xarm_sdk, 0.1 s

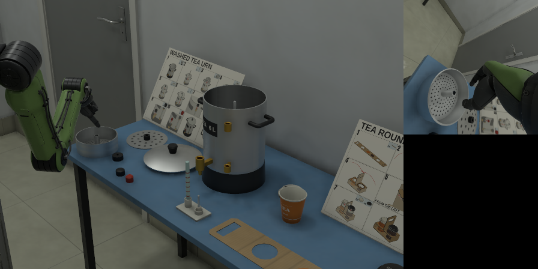R 576 -181 111, 25 -40 -88, 85 53 0, 25, tips 15 19 124, 15 75 125, 6 44 74, -10 40 66. Base. Camera -1312 -847 1026, 89 13 -44, 14 -99 -1
arm.set_servo_cartesian([575.5, -181.5, 111.3, -179.9, 28.1, 122.0])
arm.set_gripper_position(222)
arm.move_thumb(15.2, 19.3, 124.4)
arm.move_index(15.4, 74.7, 125.3)
arm.move_middle(6.0, 43.9, 74.1)
arm.move_ring(-10.1, 40.1, 65.6)
base.move(0.0, 0.0, 0.0)

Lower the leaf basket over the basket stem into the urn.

arm.set_servo_cartesian([575.4, -180.6, 110.6, -180.2, 28.0, 121.9])
arm.set_gripper_position(227)
arm.move_index(15.3, 74.8, 125.2)
arm.move_middle(6.0, 43.9, 74.4)
arm.move_ring(-10.1, 40.3, 66.1)
